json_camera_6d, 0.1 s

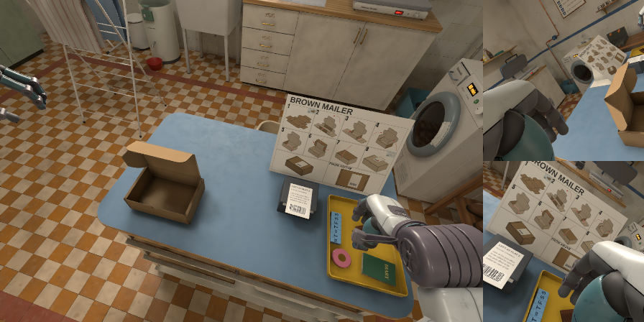R 296 173 558, -3 60 80, 37 -74 57, 50, tips 22 23 153, 30 93 154, 6 93 154. L -578 -138 594, 24 51 82, -86 51 -7, 56, tips 21 -20 153, 30 -96 155, 6 -97 155. Base. Camera 730, 5 -61 -79
{"right": {"position": [0.296, 0.173, 0.558], "rotation": [-0.929, -0.313, 0.196, 0.368, -0.735, 0.570], "gripper": 0.050, "thumb": [0.022, 0.023, 0.153], "index": [0.030, 0.093, 0.154], "middle": [0.006, 0.093, 0.154]}, "left": {"position": [-0.578, -0.138, 0.594], "rotation": [0.457, 0.690, -0.562, -0.856, 0.512, -0.068], "gripper": 0.056, "thumb": [0.021, -0.020, 0.153], "index": [0.030, -0.096, 0.155], "middle": [0.006, -0.097, 0.155]}, "base": [0.000, 0.000, 0.000]}

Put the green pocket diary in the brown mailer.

{"right": {"position": [0.297, 0.173, 0.558], "rotation": [-0.929, -0.314, 0.194, 0.368, -0.735, 0.570], "gripper": 0.050, "thumb": [0.022, 0.023, 0.153], "index": [0.030, 0.092, 0.154], "middle": [0.006, 0.093, 0.154]}, "left": {"position": [-0.577, -0.138, 0.594], "rotation": [0.457, 0.690, -0.561, -0.857, 0.511, -0.069], "gripper": 0.057, "thumb": [0.021, -0.019, 0.153], "index": [0.030, -0.096, 0.155], "middle": [0.006, -0.097, 0.155]}, "base": [0.000, -0.029, 0.002]}
